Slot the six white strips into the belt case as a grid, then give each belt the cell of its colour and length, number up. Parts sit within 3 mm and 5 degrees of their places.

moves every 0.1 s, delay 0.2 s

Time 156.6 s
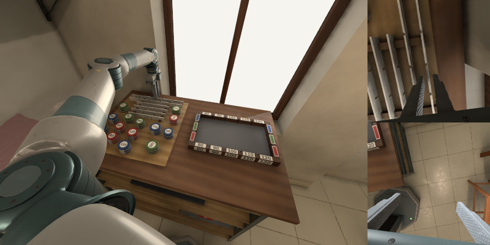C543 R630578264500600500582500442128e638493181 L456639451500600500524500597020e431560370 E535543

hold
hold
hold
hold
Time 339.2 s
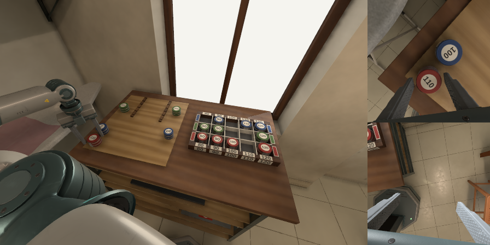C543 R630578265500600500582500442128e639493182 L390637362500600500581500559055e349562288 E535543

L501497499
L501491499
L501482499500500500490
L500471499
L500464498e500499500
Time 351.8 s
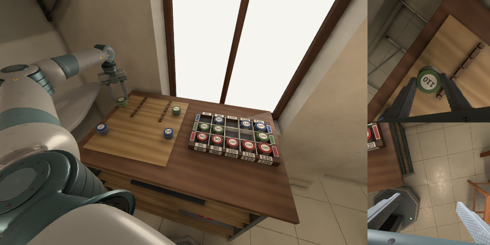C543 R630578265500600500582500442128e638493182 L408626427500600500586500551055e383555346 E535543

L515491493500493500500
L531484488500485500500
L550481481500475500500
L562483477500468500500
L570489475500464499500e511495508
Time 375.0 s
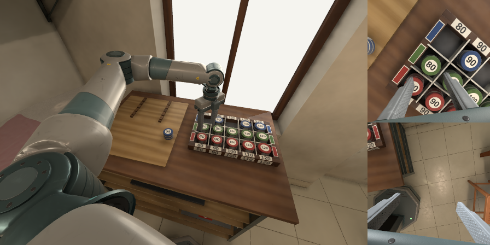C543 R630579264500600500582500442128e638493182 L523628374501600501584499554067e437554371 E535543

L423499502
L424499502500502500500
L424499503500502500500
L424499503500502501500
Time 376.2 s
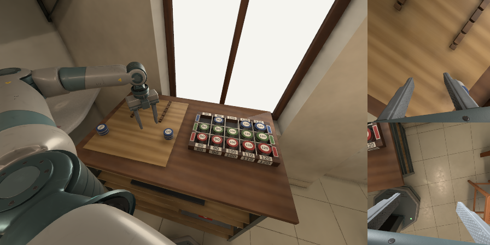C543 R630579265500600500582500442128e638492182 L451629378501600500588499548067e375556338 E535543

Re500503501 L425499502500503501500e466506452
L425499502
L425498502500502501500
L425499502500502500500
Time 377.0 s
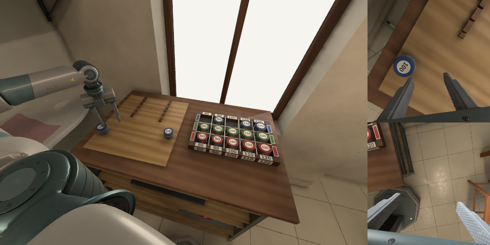C543 R630578265500600500582500442128e638492182 L404628380501600500590499544067e356557309 E535543

L475501500
hold
hold
hold
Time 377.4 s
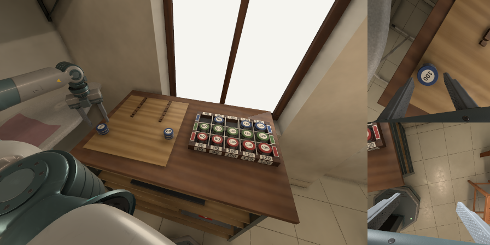C543 R630578265500600500582500442128e638492182 L393629381501600500591499542067e354558304 E535543

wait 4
L501499499
hold
hold
L501506499
L501514499
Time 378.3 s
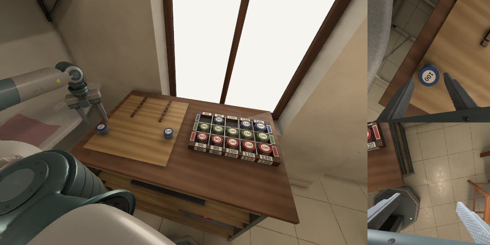C543 R630578265500600500582500442128e638492182 L393629381500600501590500543067e354558304 E535543

L501520499
L500520499
L500516499
L500510499
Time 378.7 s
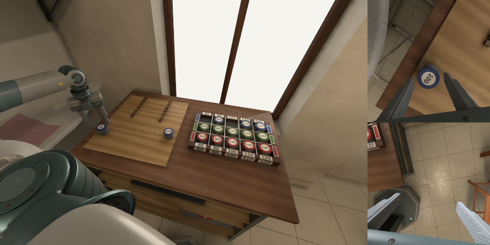C543 R630578265500600500582500442128e638492182 L393634381500600500590500543067e355557305 E535543

L500505498
L500501499500500500500
hold
L500499499
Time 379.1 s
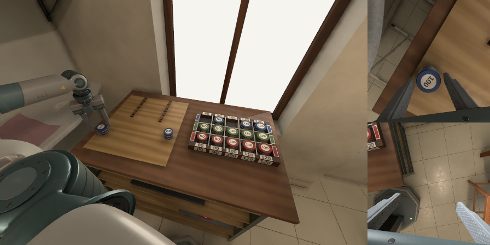C543 R630578265500600500582500442128e638492182 L393637381500600500590500543067e355557305 E535543

hold
L500499499500500500479
hold
hold
hold
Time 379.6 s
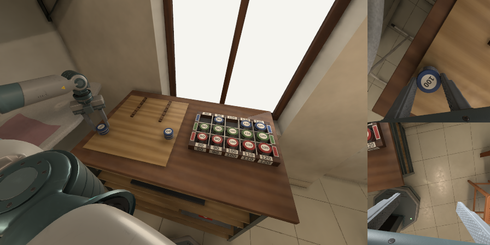C543 R630578265500600500582500442128e638492182 L393637381500600500591500542053e355557306 E535543

L500497499
L500490499500500500490
L501482499
L501471498e499503497
L501464498
L500470498
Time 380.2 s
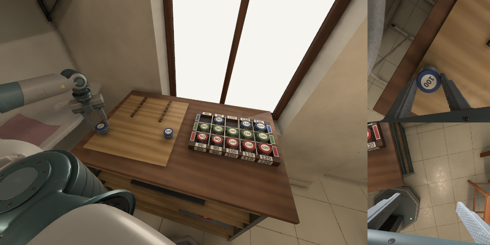C543 R630578265500600500582500442128e638492182 L393634381500600500591500542053e355557305 E535543

hold
hold
hold
hold
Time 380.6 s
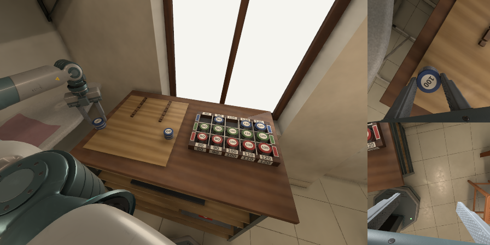C543 R630578265500600500582500442128e638492182 L393626381500600500591500543053e354558305 E535543

L515491500500496500500
L531484501500492500500
L551481502500487500500
L563484502500484500500
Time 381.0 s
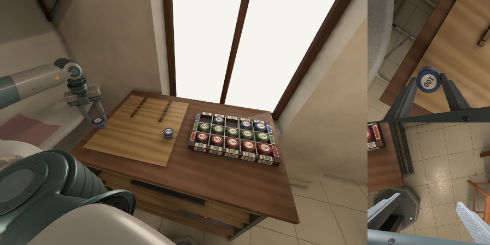C543 R630578265500600500582500442128e638492182 L396624381501600500589500545053e355557307 E535543

L570489502500481500500
L573494501500480500500
L574497502500480500500
L574498502500480500500
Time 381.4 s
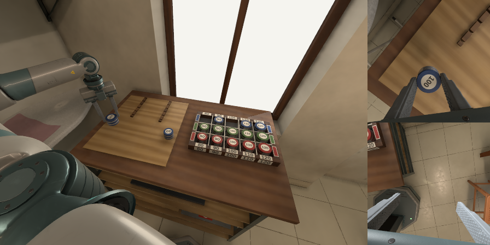C543 R630578265500600500582500442128e638492182 L416621382500600500579500562053e361556318 E535543

L574499502500479499500
L574498502500479499500
L574498502500479499500
Re500500501 L573498502500480500500e546496549
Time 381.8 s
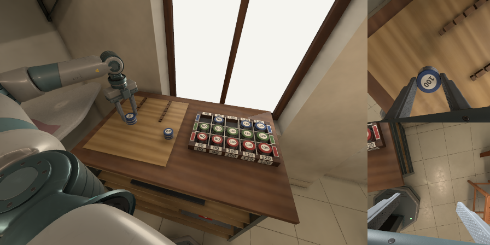C543 R630578265500600500582500442128e638492182 L440621383500600500563500578053e371555333 E535543

L573499502500480500500e550496548
L573498502501480500500e552495545
L574498503501479499500e556495543
L574498503501479499500e560495541
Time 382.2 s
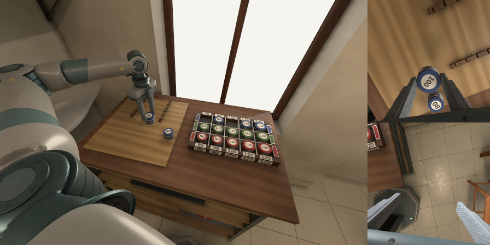C543 R630578265500600500582500442128e638492182 L463620384499600500544501590053e386554349 E535543

L574499503500479499500e562494538
L573499502500480500500e564496535
L573499502500480500500
L573498502501480500500
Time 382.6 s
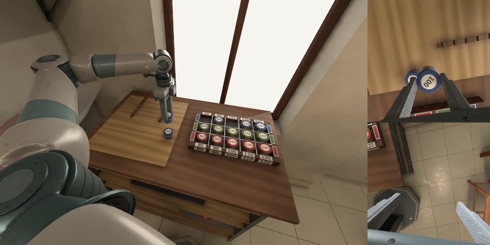C543 R630578265500600500582500442128e638492182 L486620385500600500523500597053e405552361 E535543

L573498502501479499500
L573498502501479499500
L573499502501479499500
L574499503500480499500
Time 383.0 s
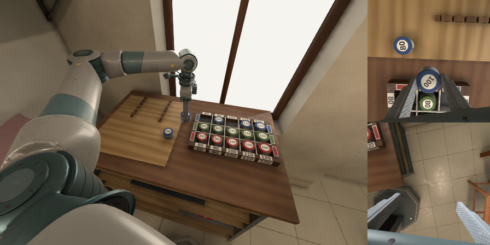C543 R630578264500600500582500442128e637492182 L509620386499600500500500600053e426552369 E535543

L574499503501480500500e575497509
L573498503501480500500
L573498502501480500500
L573498503501480499500
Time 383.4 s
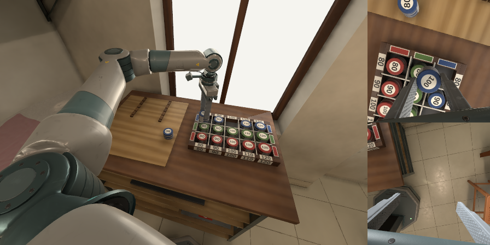C543 R630578264500600500582500442128e637492181 L533620387499600500478500597053e450551372 E535543

L573499503501480499500
L570500503501480499500
L557503502501482499500
L540509501501485499500
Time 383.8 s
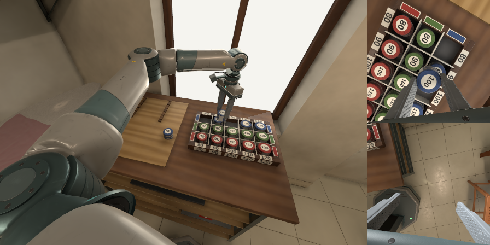C543 R630578264500600500582500442128e637492181 L556620388499600499457500590053e473551371 E535543

L521519501501490499500
L508528501
L501533500
L499534500
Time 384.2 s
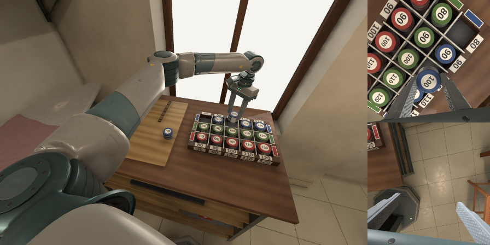C543 R630578264500600500582500442128e637492181 L566625389499600500445500583053e484554368 E535543

L499528500
L499519500
hold
hold
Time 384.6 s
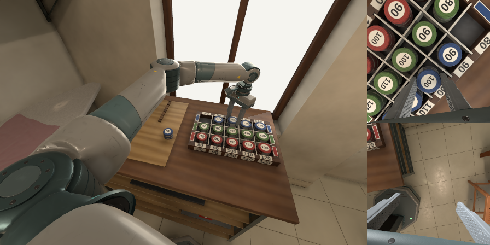C543 R630578264500600500582500442128e637492181 L567635389500600500445500583053e484559368 E535543

hold
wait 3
L497499500
hold
L497499500
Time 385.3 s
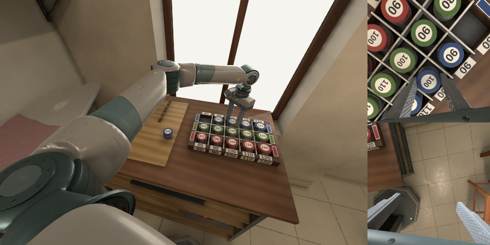C543 R630578264500600500582500442128e637492181 L567636389500600500445500583053e484560368 E535543

hold
hold
hold
L499499500500500500510
L499499500500500500509
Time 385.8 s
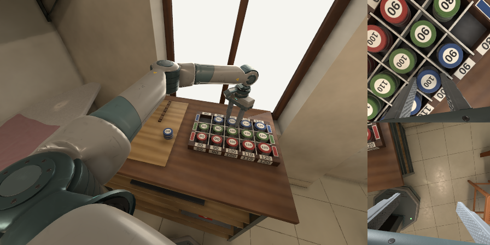C543 R630578264500600500582500442128e637492181 L566636389500600500445500583053e484560368 E535543

hold
hold
L499493499
L499482499
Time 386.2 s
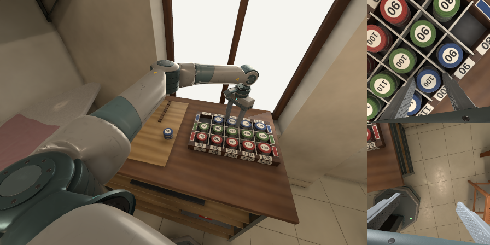C543 R630578264500600500582500442128e637492181 L566636389500600500445500583062e484560368 E535543

L492474498500503500500
L478474495500509500500
L460482492500516500500
L443490488500524500500
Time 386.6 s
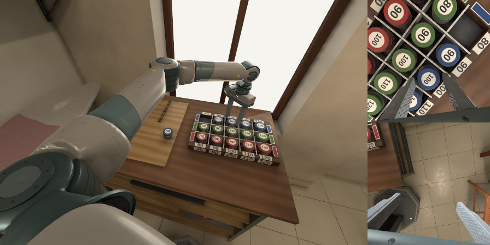C543 R630578264500600500582500442128e637492181 L564630389500600500447499585062e481557369 E535543

L431495486500530500500
L426498485499533500500e427497508
L424499484499534500500e426498503
L424499484499534500500e426497498
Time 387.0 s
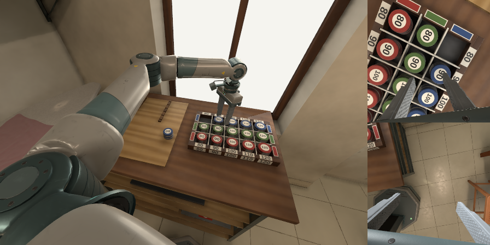C543 R630578264500600500582500442128e637492181 L546628385500600501473499596062e461555372 E535543

L423500484499534501500
L423500484499534501500
L424500484499535501500
L424499484499535501500
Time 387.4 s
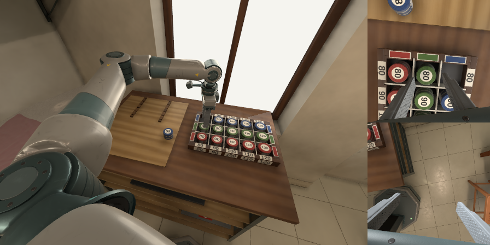C543 R630579264500600500582500442128e637492181 L522628380500600501510499599062e437554371 E535543

L424499484499535501500
L424499484500534501500
L429500485500532500500
L439502487500528500500
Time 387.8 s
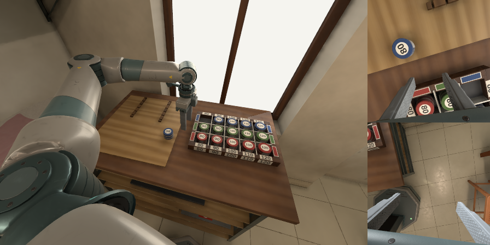C543 R630578264500600500582500442128e638492181 L498628376500600501547499588062e414555365 E535543

L454503490499522501500
L473502493
hold
hold
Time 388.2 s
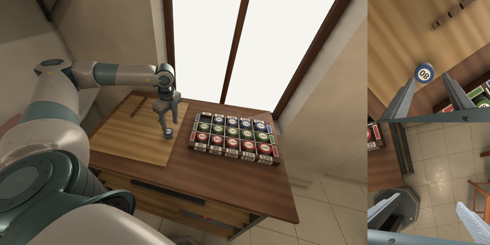C543 R630578265500600500582500442128e638492182 L482629373500600501569499573062e398556357 E535543

hold
L499499499500500500500
hold
hold
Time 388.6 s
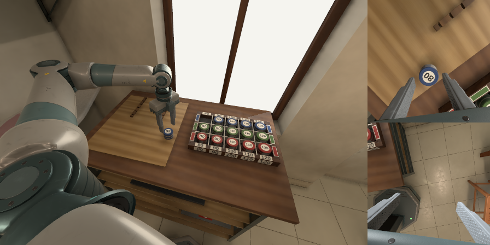C543 R630578265500600500582500442128e638492182 L481629372500600500570500572062e398556357 E535543

L500507499
L500515499
L500521499e503505502
L500521499e503503502
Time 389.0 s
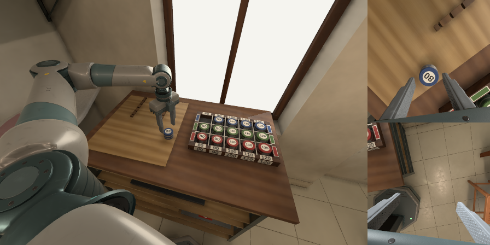C543 R630578265500600500582500442128e638492182 L481631372500600500570500572062e398556357 E535543

L500516499
L500510499
L500505499
hold
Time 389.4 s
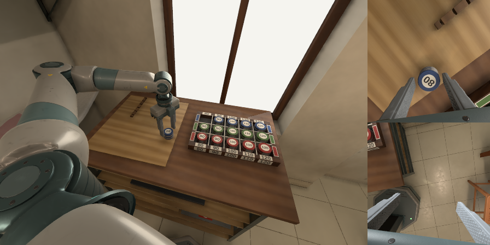C543 R630578265500600500582500442128e638492182 L481636372500600500570500572062e398557357 E535543

hold
hold
L500499499500500500480
hold
hold
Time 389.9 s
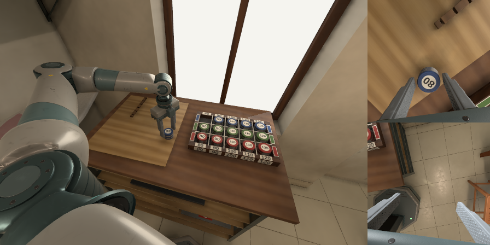C543 R630578265500600500582500442128e638492182 L481637372500600500570500572062e398557357 E535543

hold
L500494499
L500487499
L500476499500500500490
L499466499
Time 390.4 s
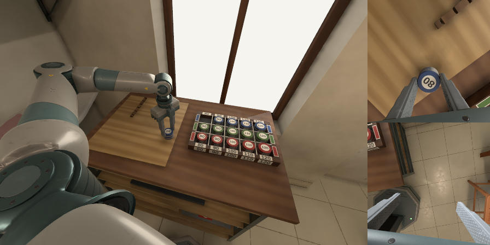C543 R630578265500600500582500442128e638492182 L481637372500600500570500572049e398557357 E535543

L500466499
L499476499
hold
hold
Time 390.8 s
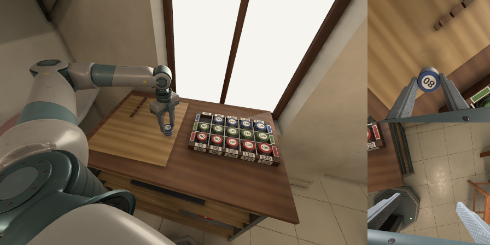C543 R630578265500600500582500442128e638492182 L481628372500600500570500572049e398554357 E535543

hold
hold
L500498499
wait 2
L500499499
hold
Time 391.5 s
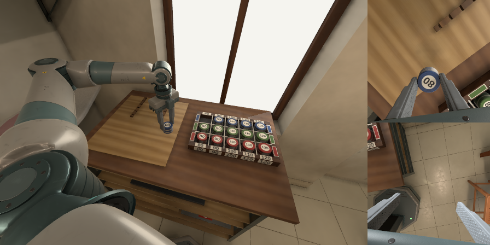C543 R630578265500600500582500442128e638492182 L481626372500600500570500572049e398554357 E535543

L501500499
hold
L501499498
hold
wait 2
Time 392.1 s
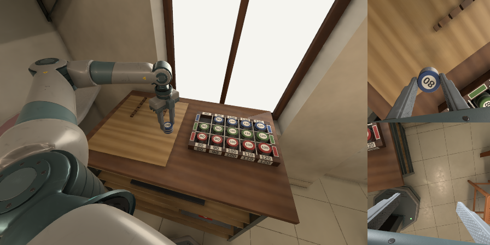C543 R630578265500600500582500442128e638492182 L481626372500600500570500572049e398554357 E535543

L506492502500491499500
L512485506500482500500
L520482510500470500500
L525484511500462500500
L528489513501456500500e529494515
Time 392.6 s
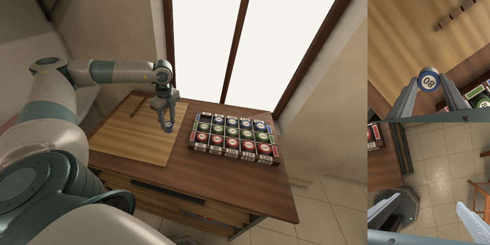C543 R630578265500600500582500442128e638492182 L484624373500600500562500579049e401553359 E535543

L529494513501454500500e531493515
L529497513501453500500
L528498513501453500500
L529499514501453499500
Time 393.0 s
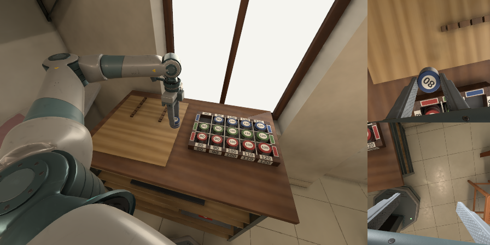C543 R630578265500600500582500442128e638492182 L492620378500600500519500598049e410551363 E535543

L529499514500453499500
L529499514500453499500
L529499514500453500500
L529499513501453500500
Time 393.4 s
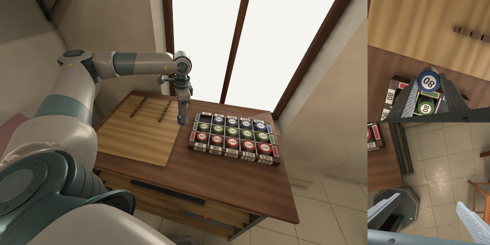C543 R630578265500600500582500442128e637492182 L501620382500600500468500595049e419551367 E535543

L529499513501453500500e532498509
L529498513501453500500e532495508
L528498514500453500500
L529498514500453500500
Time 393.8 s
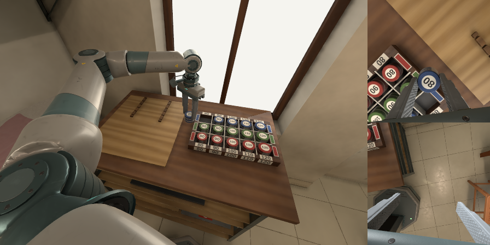C543 R630578264500600500582500442128e637492181 L511621387500600500425500566049e428551370 E535543

L529499514500452500500
L529499514501452500500
L528499514501453500500
L528499514501453499500
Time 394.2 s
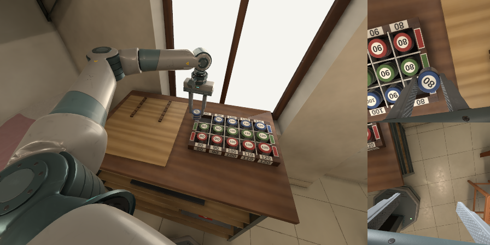C543 R630578264500600500582500442128e637492181 L520620391499600499402500520049e439550371 E535543

L528499513501454499500
L523504511501458499500
L516509507500466500500
L508519504500477500500e514508501
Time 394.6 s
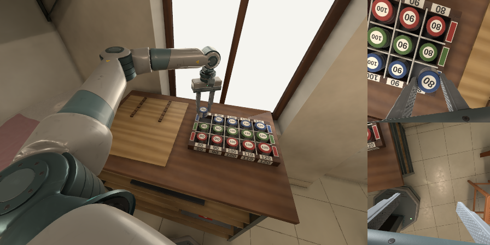C543 R630578264500600500582500442128e637492181 L529621396500600500405500469049e448551372 E535543

L503527501e509512501
L500533500e504516500
L499535499e503518500
L499528499e503513500
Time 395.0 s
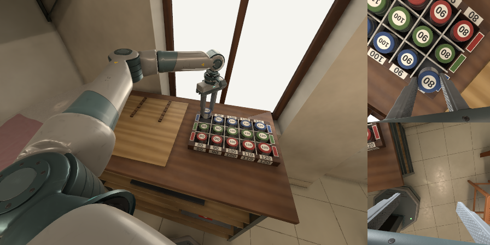C543 R630578264500600500582500442128e637492181 L532627397500600500415500447049e451554373 E535543

L499519499e503510500
hold
hold
hold
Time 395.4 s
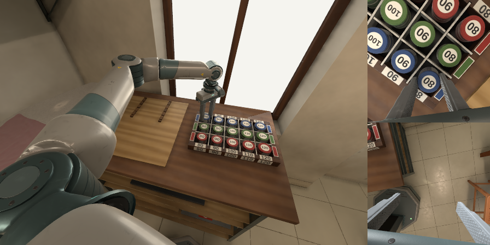C543 R630578264500600500582500442128e637492181 L532636397500600500416500446049e451557372 E535543

L499499499
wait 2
L499499500500500500510
L499499500500500500508
hold
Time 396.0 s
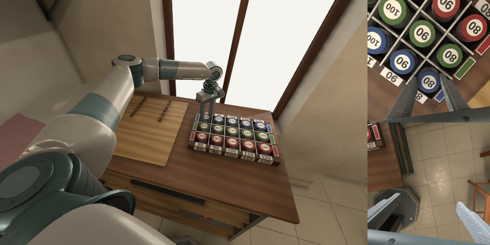C543 R630578264500600500582500442128e637492181 L532636397500600500416500446051e451557373 E535543

L500499499
L500493499
L500481499
L499466499
L499451499
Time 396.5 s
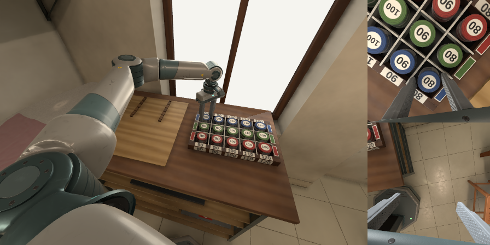C543 R630578264500600500582500442128e637492181 L532635397500600500416500446057e451556373 E535543

L499443499
L499438499
L499441499
L499447499
